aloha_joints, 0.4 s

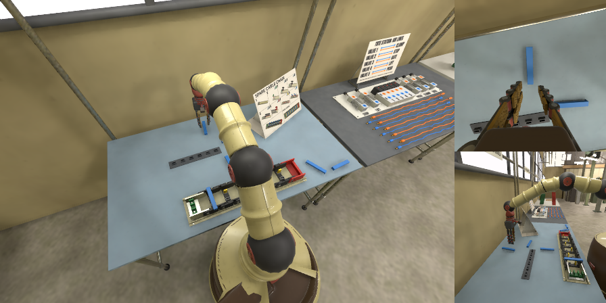R joints 16 50 19 50 0 62 7, 778 -214 924, -2 0 -100, -39 -92 1, 38. Torso joints 249. Base. Camera 41 145 1732, 47 -35 -81, -59 -81 0
[0.279, 0.866, 0.330, 0.875, -0.002, 1.086, 0.119, 0.29, 0.249, 0.000, 0.000, 0.000]

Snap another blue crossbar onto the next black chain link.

[0.288, 1.056, 0.228, 0.682, -0.007, 1.173, 0.122, 0.29, 0.249, 0.000, 0.000, 0.000]
